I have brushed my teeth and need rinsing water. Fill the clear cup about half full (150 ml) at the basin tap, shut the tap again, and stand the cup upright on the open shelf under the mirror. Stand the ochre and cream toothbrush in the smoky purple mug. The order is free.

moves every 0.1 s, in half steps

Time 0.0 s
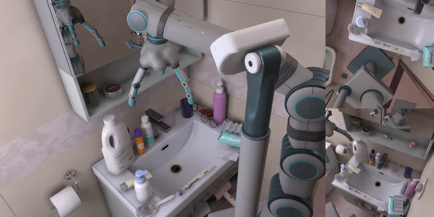C536 R488623442494599511587500549185t500394679i591553679m409553679e574597381

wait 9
Rt500501500i499500500m501500500
R501504502500496500500t500512500i490494500m510494500
R500508506499490503500
R503514512500482504500t500510499i491495499m509495499
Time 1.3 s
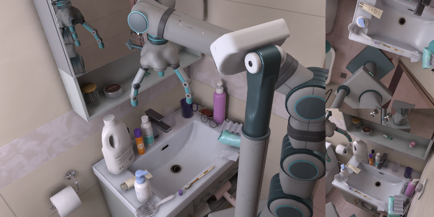C536 R487624442493599511585500552171t500405679i582548680m418548680e575597381

R504518516500474504500t500507499i491495499m509495499
R504524520498466507500t500506500i490494500m510494500
R503532525499460509500t500506500i490494500m510494500
R506540530500452511500t500506500i489494500m511494500
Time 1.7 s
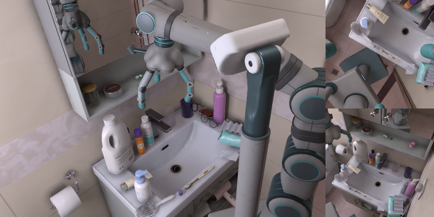C536 R488630447486599507570505572148t500413679i571541679m429541679e577597380

R507544534503446512500t500507500i490494500m510494500
R508548536504444516500t500508500i490494500m510494500
R508548538507444517500t500509500i490494500m510494500
R507550540511444517500t500509500i490494500m510494500
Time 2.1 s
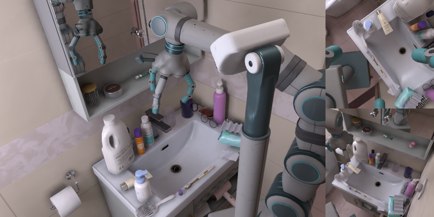C536 R489639453475597502539508592125t500422679i560534679m440535679e580597378

R507552540514444520500t500509500i491495500m509495500
R507554540517446521500t500509500i496498500m504498500
R507556540519448520500t500510500i497498500m503498500
R507554540524448523500t500501500i499499500m501499500
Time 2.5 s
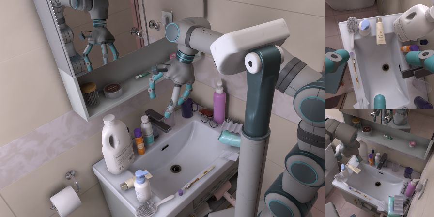C536 R490651462460592499497500600103t500434679i551529679m449530679e580598377

R508556542529450523500t500507499i488493498m512493498
R508558542534454521500t500505500i499500500m501500500
R508562542536456520500
R509560544542460518500t500503501m495503501
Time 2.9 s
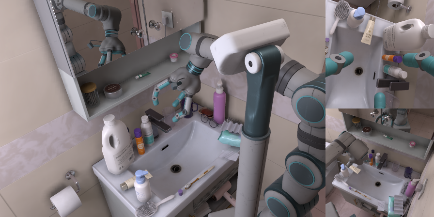C536 R491665472444583501460472587092t500441679i547527679m453527679e579598377

R509562544545464516500t500502500i502501500
R509562544548466513500
R509564544551468510500
R506562543554472506500
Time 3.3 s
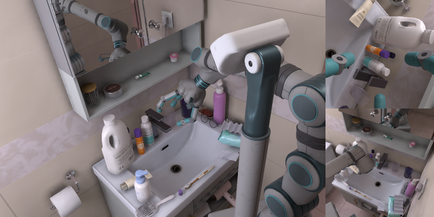C536 R492678483434574513445440558094t500443679i549528679m451529679e578599379

R506562543556478501500
R506562543556482495500
R505560541554484489500
R503554535549488487500
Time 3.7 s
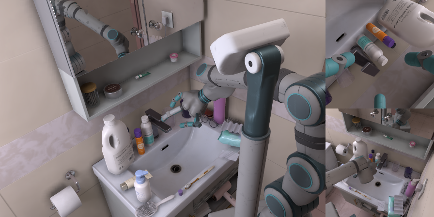C536 R494690492432567529438426525094t500443679i549528679m451529679e576600381

R503546529542490486500
R503536523533494487500
R501528519528496489500
R501520513520496492500
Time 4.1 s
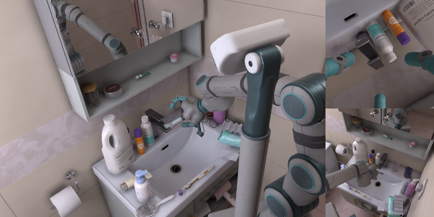C536 R495700499436562545429430497094t500443679i549528679m451529679e575602384

R499512509510498494500
R500504504506500498500
hold
R500500500
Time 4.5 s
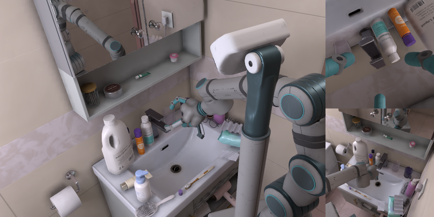C536 R495702500437561548427432493094t500443679i549528679m451529679e575602385

hold
R498500501
R488502507
R474508517
R455516528501500502500
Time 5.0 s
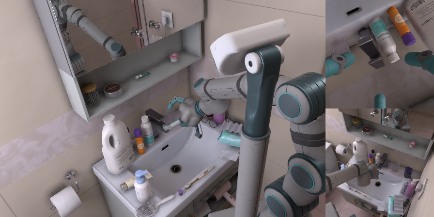C536 R492703502437561548427432493094t500443679i549528679m451529679e573603387

R441520536
R434522539503502503500
R433522542
R442518538
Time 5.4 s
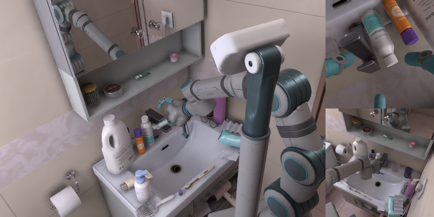C536 R480707510437560549428431492094t500443679i549528679m451529679e565606399

R455512533501500502500
R465506531
R469504531501500502500
R476498527
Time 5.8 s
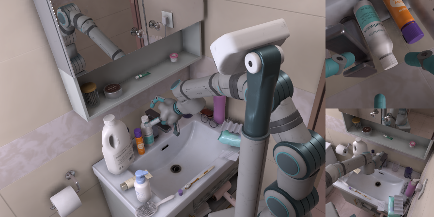C536 R470710517436559549429430492094t500443679i549528679m451529679e558610407

R482492520
R489484511
R495476504
R499470503t500504500
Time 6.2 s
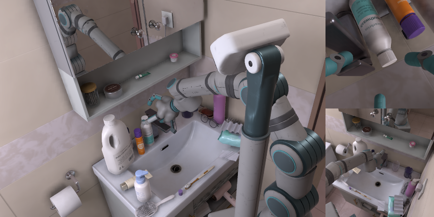C536 R467708521436559549429430493096t500440679i549528679m451529679e557610409

R499472503t500505500
R499480503t500506500
hold
Rt500506500
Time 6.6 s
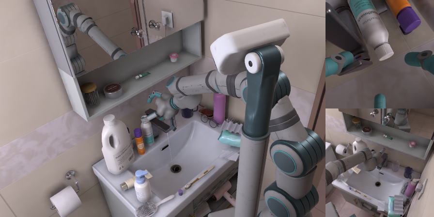C536 R467705521436559549429430493096t500441679i549528679m451529679e557609407

Rt500506499
R501496502t500506499
R503506497t500506499
R508514493t500502500i503501500m497501500
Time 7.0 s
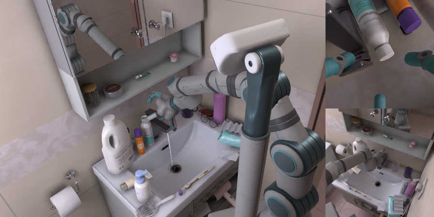C536 R467705521436559550429430492093t500445679i549528679m451529679e558609407

R522514480
R541510473t500496500i502501500m498501500e522488480
R561504486t500495500
R578506508
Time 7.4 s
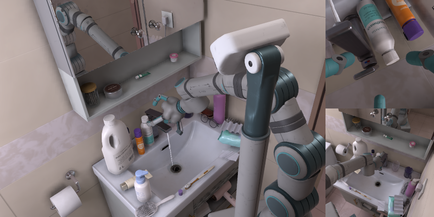C536 R476708517436559550429430492098t500442679i551529679m449529679e562607404

R586510526
R585518540500500500500
R567530555501498502500
R547542570503498503500
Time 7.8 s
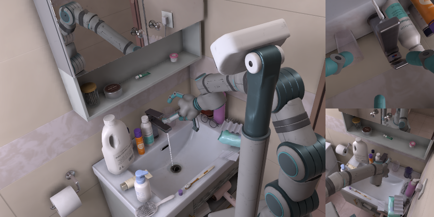C536 R493711525435558550430429491099t500441679i551529679m449530679e566610408

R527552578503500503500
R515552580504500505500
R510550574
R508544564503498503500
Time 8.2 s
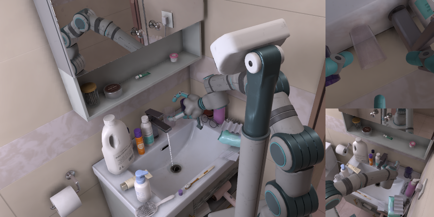C536 R497722540434555550432428489099t500441679i551529679m449530679e564620425

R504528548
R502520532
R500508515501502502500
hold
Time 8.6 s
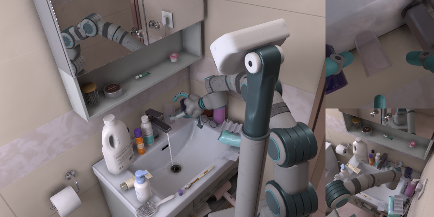C536 R498728550432554550433427488099t500441679i551529679m449530679e564626432

hold
hold
R500502504500504500500t500501500i499500500m501499500
R497504510500508500500m501500500
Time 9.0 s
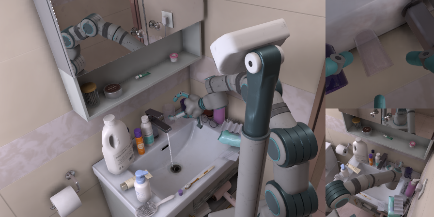C536 R498728550433554551433427489099t500441679i551529679m449529679e564626432

R492508518500516500500
R491510525502522499500
R487512531503526501500
R485514534501526502500
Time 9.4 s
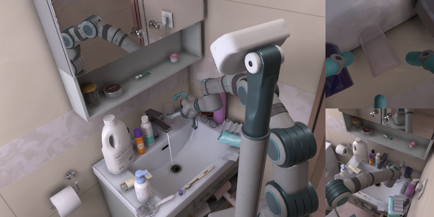C536 R496730556441553561432427498098t500441679i551529679m449530679e561628433

R481522529500518500500
R476528527500510500500
R477532524
R478528521
